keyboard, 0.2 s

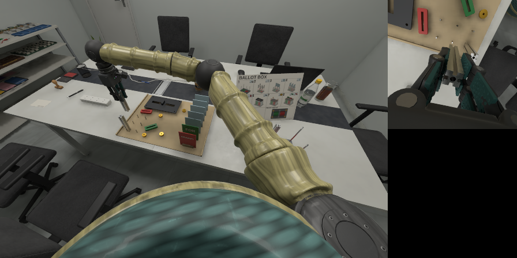R -403 481 620, 0 100 0, -26 0 -97, 21. Base. Head -15 51. Camera 717, 0 78 63, 100 0 0

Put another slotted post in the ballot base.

> d22 r42 s3 x21
